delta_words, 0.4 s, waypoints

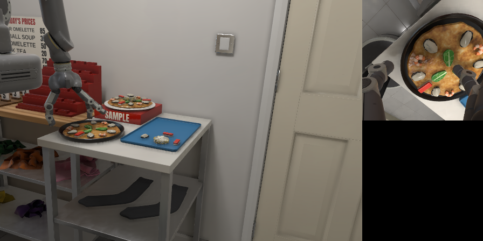R -405 310 1049, 9 100 5, 86 -10 50, 116, tips 0 -68 180, 30 122 159, 0 71 181, -30 119 162. Base. Camera 379, 2 27 96, 100 -6 0

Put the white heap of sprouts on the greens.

R open 37t500476496i500504497m500520497r500506495 B500500500
